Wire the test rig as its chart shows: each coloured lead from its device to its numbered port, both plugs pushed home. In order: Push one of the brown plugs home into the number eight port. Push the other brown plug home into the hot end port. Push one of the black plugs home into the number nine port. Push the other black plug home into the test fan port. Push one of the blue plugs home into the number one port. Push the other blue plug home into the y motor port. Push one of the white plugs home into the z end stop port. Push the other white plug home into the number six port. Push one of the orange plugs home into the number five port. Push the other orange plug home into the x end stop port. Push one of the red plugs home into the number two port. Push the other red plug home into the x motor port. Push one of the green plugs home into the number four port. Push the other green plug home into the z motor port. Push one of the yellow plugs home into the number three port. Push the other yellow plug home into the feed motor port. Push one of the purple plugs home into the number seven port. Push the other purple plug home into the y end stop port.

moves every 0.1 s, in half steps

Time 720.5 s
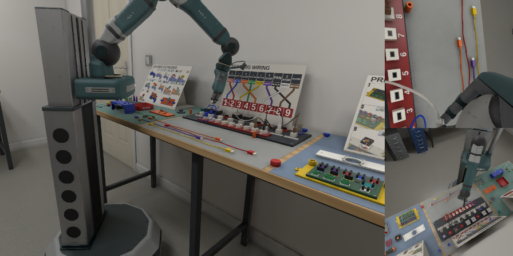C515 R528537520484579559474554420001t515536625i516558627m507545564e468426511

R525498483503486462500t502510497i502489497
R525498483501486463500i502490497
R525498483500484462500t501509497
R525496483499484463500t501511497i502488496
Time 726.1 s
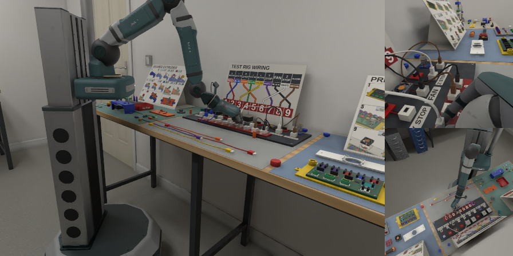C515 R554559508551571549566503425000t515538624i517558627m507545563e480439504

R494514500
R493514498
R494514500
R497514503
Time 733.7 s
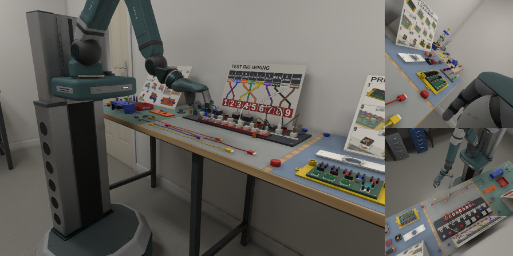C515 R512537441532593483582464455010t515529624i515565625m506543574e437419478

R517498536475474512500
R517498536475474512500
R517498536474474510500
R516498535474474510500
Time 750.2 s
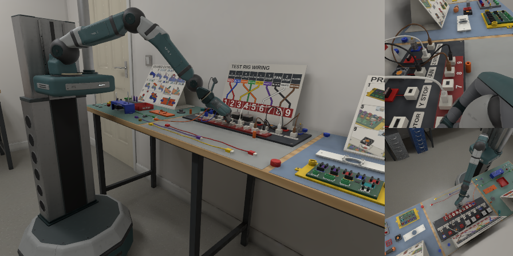C515 R546559516548570553553525419000t503550619i522525610m506545562e440457516

R512500492i499503503
Rt515523488
R512498492
hold
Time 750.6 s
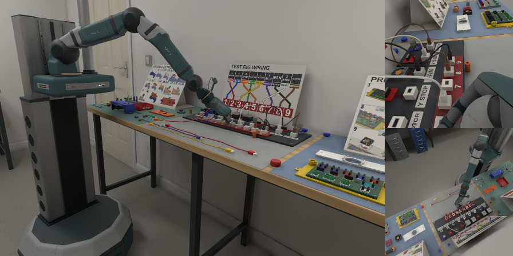C515 R546559515548570553553525419000t504549620i522525611m506545563e440457516

Ri500502501
R513500493
R513496493
R513482493
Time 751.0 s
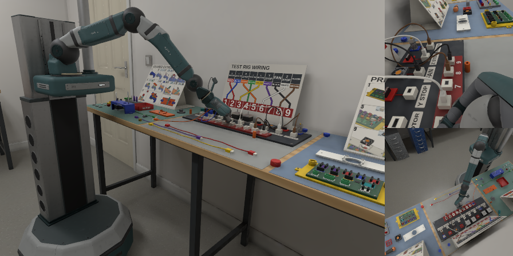C515 R546559515548570553553525419000t504549620i522526611m506545563e440457516

R513466493
R512452492
R500460497t509514493i500499500m500499500
R500458500
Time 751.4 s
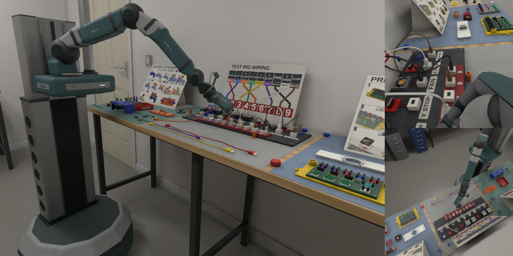C515 R548552514549569553553524419000t509558616i521528612m506546562e438452516

R500464500t506483508i496522513m500497512
R500478500t505484508i495523513
Rt505487506
Rt506492504
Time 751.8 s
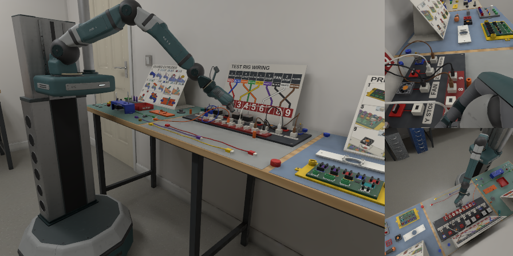C515 R548547515549569553553524419000t508550621i519539621m506543573e437449516

Rt506491504i498512505
Rt506491503i499511504
hold
Rt506497501i500507503m500500499
R500500500499498501500m500500498
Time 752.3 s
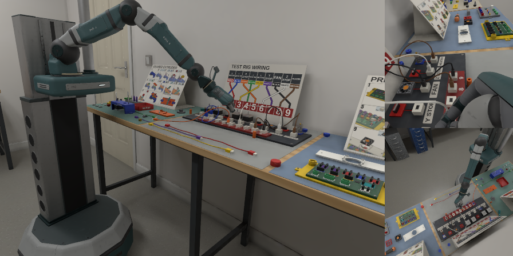C515 R548547515549569553553524419000t508549621i519540621m506543574e437449516

R499500501494494503500t505492502i500511504m500500499
R499500501489488502500t504484503i499519505
R500500503483482505500t504480503i499525505m500500501
R498500504480478508500t504482502i499522503
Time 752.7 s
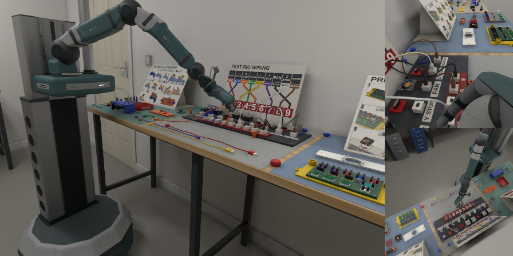C515 R548547515544574551559520421000t511537623i519555626m506543573e437449516

R500500506478476509500t502490501m500500501
R500498506477474508500t501496500i499504500
R500500506477472508500t501499500i498501500
R497500506477472508500
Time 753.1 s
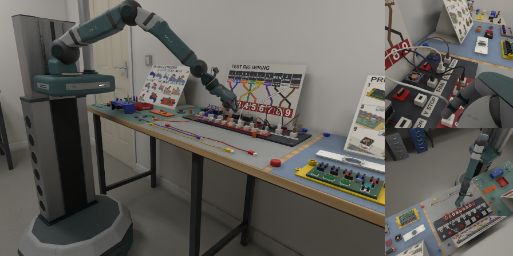C515 R547548516531584545571511431012t513528624i517566626m506543574e437450517

R497500506477472508500t501500501
R498500507478472509500
R500502506478472509500
R498502507478472509500t502500500i499500500
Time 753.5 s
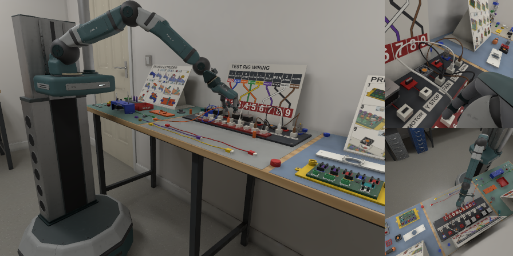C515 R546548516517592535583506445012t514528624i516566626m506543574e438451517

R498500507480472508500
R498500507480472508500
R500502506481474506500
R500502506483476505500
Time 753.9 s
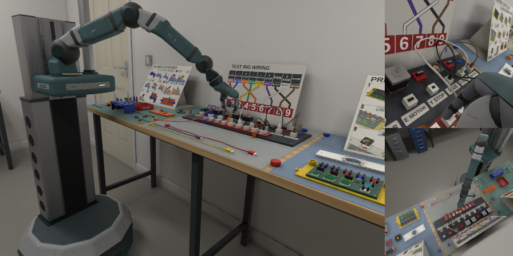C515 R545549517507597524592503461012t515528624i515566626m506543574e438452518

R498500504487480504500
R497500503490486504500
hold
hold
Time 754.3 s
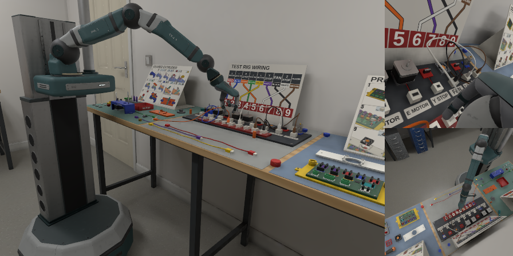C515 R545549518502599517596503471012t515528624i515566626m506543574e439453518

R500500500500500500500
hold
R501504501
R500522506
R498542507503502500500
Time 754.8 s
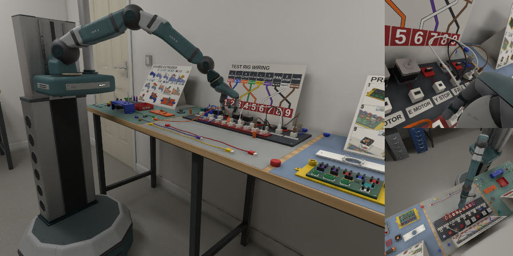C515 R545552518502598517596503471012t515528624i515566626m506543574e439454519

R500548508
R501542507
R500524506
R499510501
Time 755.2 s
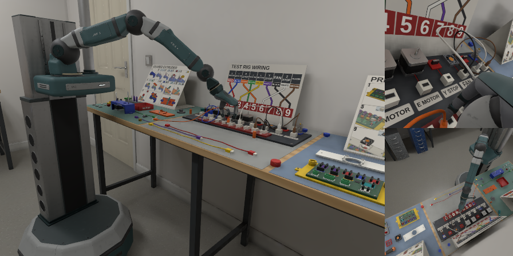C515 R545559520502598518595503470012t515528624i515566626m506543574e441459519

hold
hold
Rt500505500i500494500
hold
Ri501493500
